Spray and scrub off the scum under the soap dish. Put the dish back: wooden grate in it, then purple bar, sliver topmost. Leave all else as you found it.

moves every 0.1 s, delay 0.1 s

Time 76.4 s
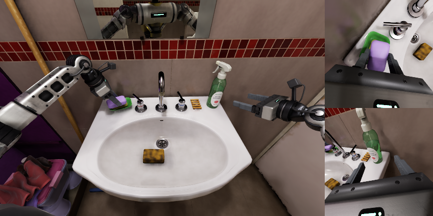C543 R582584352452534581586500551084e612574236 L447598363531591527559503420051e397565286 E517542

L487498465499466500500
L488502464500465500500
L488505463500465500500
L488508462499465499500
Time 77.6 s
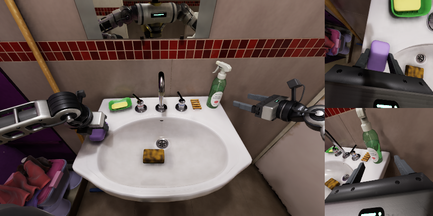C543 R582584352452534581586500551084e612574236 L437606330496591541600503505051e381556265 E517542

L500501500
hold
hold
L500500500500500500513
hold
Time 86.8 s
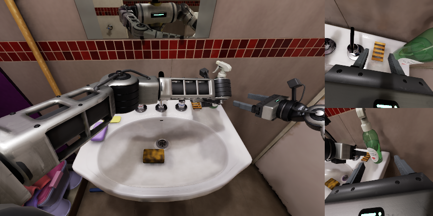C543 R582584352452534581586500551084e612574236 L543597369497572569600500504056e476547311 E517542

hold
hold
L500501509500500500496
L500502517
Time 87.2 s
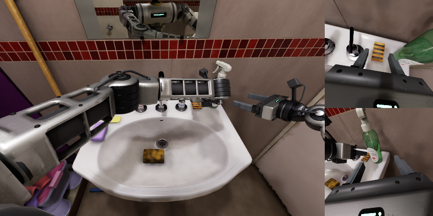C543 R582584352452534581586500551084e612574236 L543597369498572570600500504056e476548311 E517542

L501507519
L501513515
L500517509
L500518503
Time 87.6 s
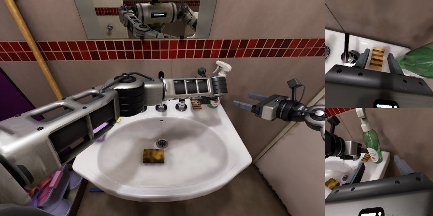C543 R582584352452534581586500551084e612574236 L543602376497572569600500504052e480550308 E517542

L500515500
L501511500500500500500
L500506500
L500501500500500500483
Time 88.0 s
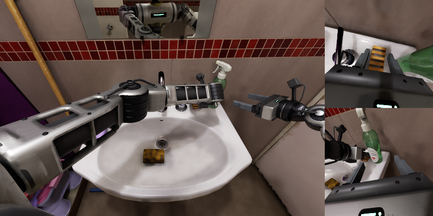C543 R582584352452534581586500551084e612574236 L544607377497572569600500504052e482552307 E517542

hold
hold
L500500500
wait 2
L500496499
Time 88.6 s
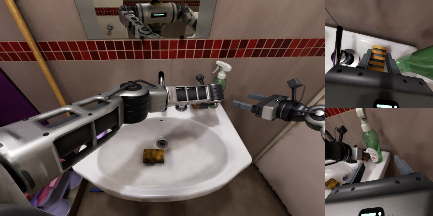C543 R582584352452534581586500551084e612574236 L543607377497572569600500504041e482552307 E517542

L500490496
L498483487
L496480476
L491481462500501500500
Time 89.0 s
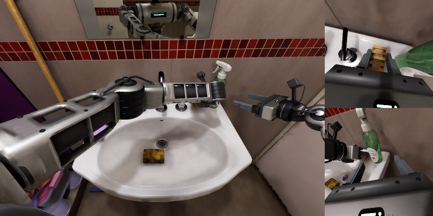C543 R582584352452534581586500551084e612574236 L543601371498572570600500504041e476549310 E517542

L484485453500503500500
L473493452500506501500
L463500457499510501500
L455506461499514500500
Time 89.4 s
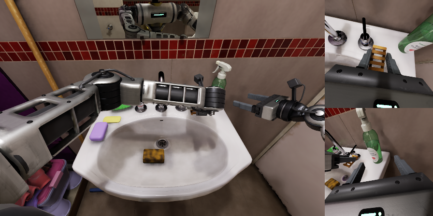C543 R582584352452534581586500551084e612574236 L530597350506572570600500492041e459548315 E517542

L450509466499517500500
L447509474500523501500
L446508483500528501500e412488484
L444506491499532500500e407480471
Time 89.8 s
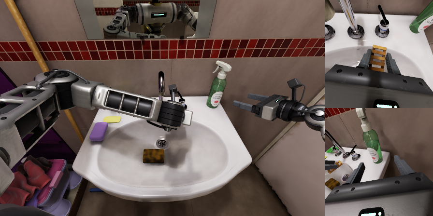C543 R582584352452534581586500551084e612575236 L508600340529572563591500458041e426547313 E517542

L443504495499534500500e410476458
L445501499499531500500e426475453
L449497503500527500500e444473455
L457495506500522500500e462478464
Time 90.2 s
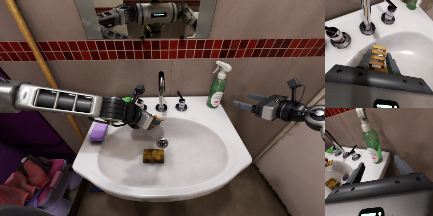C543 R582584352452534581586500551084e612574236 L485600340553572545565500424041e395536295 E517542

L466495507500516500500e476485474
Re498502501 L471496507500513500500e485490480
L472496507500512500500
L471496511501511500500
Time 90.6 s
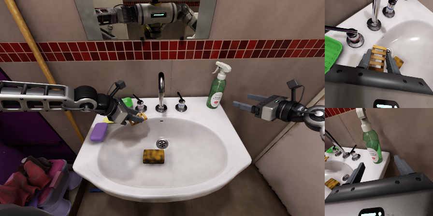C543 R581585352452534581586500551084e611575236 L474599343559572535552500414041e387532285 E517542

Re500500500 L468495517500511500500e492507488
L466495522500511500500e497508493
L467496528500510500500e502505502
L469497535501508500500e509504512
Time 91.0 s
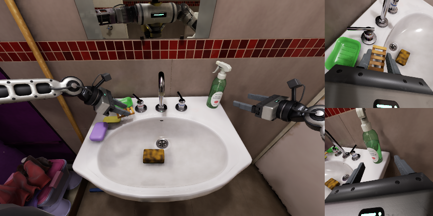C543 R582584352452534581586500551084e611575236 L460596352564572526539500408041e385534282 E517542

L475501538500506500500
L481506539
L488507533
L493506523
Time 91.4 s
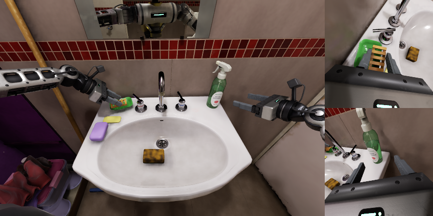C543 R582584352452534581586500551084e611575236 L451598369566572522533499406041e391536291 E517542

L496503512
hold
L500500500501500500500
L500500500
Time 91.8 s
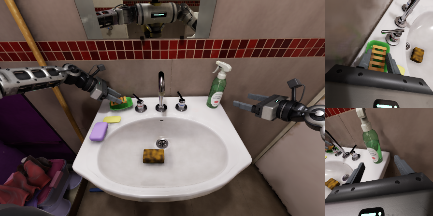C543 R582584352452534581586500551084e611575236 L450599371566572523533500406041e393537293 E517542

hold
hold
L501501500
L502503501500499500500
L504507502
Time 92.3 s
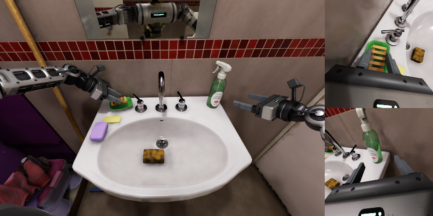C543 R582584352452534581586500551084e611575236 L450599371565572524534500406041e393537293 E517542

L505510502500499500500
L504510502500499500500
L502509501
L500507501500499500500
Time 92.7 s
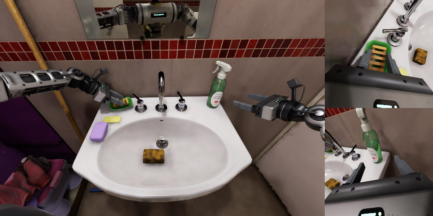C543 R582584352452534581586500551084e611575236 L452604372565572525535500406041e395539294 E517542

L500504500
hold
hold
hold
L500500500500500500510
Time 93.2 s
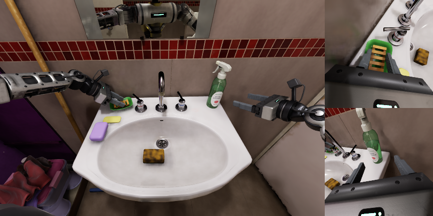C543 R582584352452534581586500551084e611575236 L452605371565572525536500407041e395539294 E517542

L500500500500500500504
hold
hold
hold
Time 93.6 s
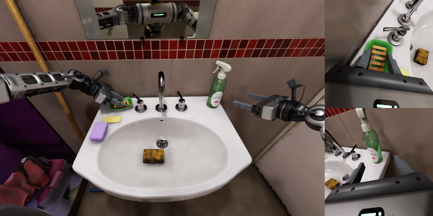C543 R582584352452534581586500551084e611575236 L452604371565572525536500407045e395539294 E517542

hold
L500499500
L500496500
L500492500
L499485499500499500500
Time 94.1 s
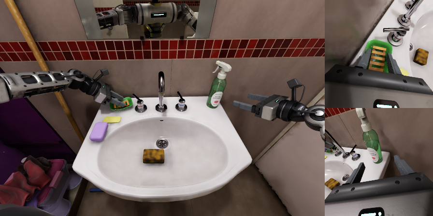C543 R582584352452534581586500551084e611575236 L452603371565572525536500407045e394538294 E517542

L498480495499495501500
L495480487496487503500
L492484479495481504500
L490489473494476504500
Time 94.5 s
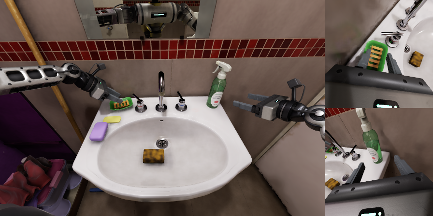C543 R582584352452534581586500551084e611575236 L450595366557575532551498414045e388533287 E517542

L490494470493474504519
L489496470493472505500
L488498469493471505500
L487500467493470505500
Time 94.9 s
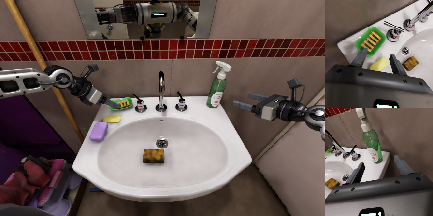C543 R582584352452534581586500551084e611575236 L445593352534583544583496445064e381533274 E517542

L486503465492468506500
L486506464492467506500
L486507464492467506500
L487506468493471505500
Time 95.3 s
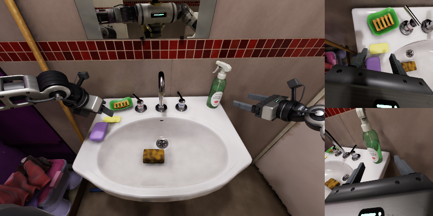C543 R582584352452534581586500551084e611575236 L439595336505590544599500489064e379534270 E517542

L491504476495479504500
L495503485497488503500
L498502494498495501500
hold
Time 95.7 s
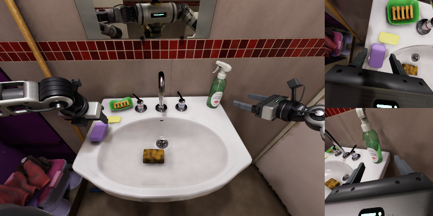C543 R582584352452534581586500551084e611575236 L437596331496591541600503505064e379534270 E517542

hold
hold
L500506500
L500513499
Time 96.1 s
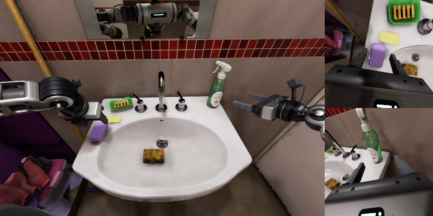C543 R582584352452534581586500551084e611575236 L437598331496591541600503504064e379534271 E517542

L499519499
L500521500
L500518500
L500513499
